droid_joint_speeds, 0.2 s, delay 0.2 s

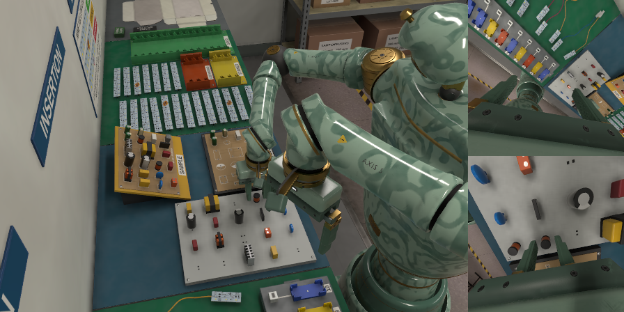R joints 82 51 -94 120 99 -95 10, 407 -207 24, 0 1 -100, 100 0 0, 35. L joints 148 36 -113 104 162 -108 125, 437 165 359, 0 0 -100, 50 -87 0, 110. Torso joints 278. Base. Camera 627 589 931, -14 -72 -68, -98 20 -1

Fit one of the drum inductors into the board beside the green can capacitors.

[-0.01, -0.02, 0.00, -0.03, 0.00, 0.01, -0.01, 1.00, 0.00, 0.00, 0.00, -0.01, 0.00, 0.00, 0.00, 0.00, 0.000, 0.000, 0.000, 0.00]
